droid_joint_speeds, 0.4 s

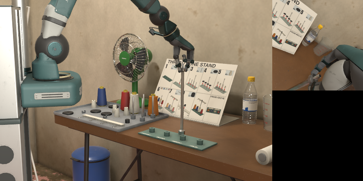R joints -12 14 119 10 0, 561 119 1025, 0 0 -100, 98 20 0, 7, tips 10 30 125, 20 59 126, 7 45 68. Torso joints 643. Base. Camera 114 -1384 1233, 17 97 -19, 99 -17 0

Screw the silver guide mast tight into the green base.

[0.00, 0.00, 0.00, 0.00, 0.00, 0.93, -0.006, -0.045, 0.012, -0.012, 0.047, 0.017, 0.000, 0.000, 0.000, 0.000, 0.000, 0.000, 0.000]
